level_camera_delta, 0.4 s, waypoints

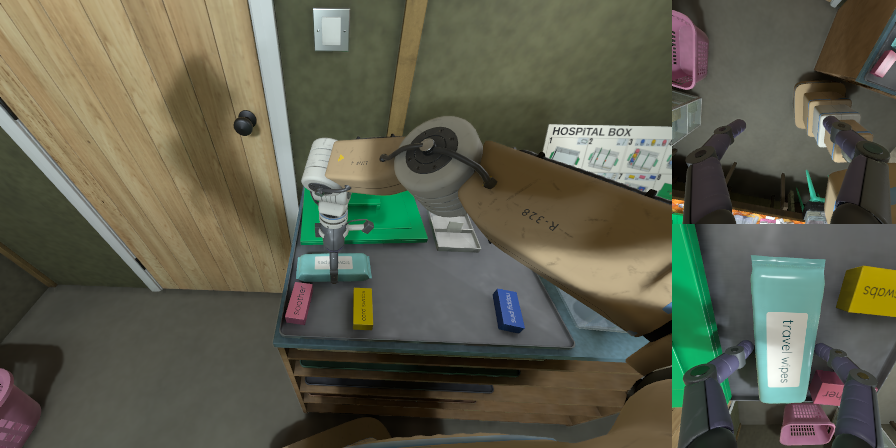R -4 565 405, 0 100 -6, 1 -6 -100, 71, tips 0 -44 146, 0 44 147. L -440 215 142, 0 100 0, 95 0 31, 91, tips 0 54 146, 0 -53 147. Base. Head -18 46. Camera 599, 0 72 69, 100 0 0

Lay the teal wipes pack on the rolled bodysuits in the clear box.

R500500500500500500477t500512500i500488500 L500500500500500500501t500501500i500500500 B500500500 E500500
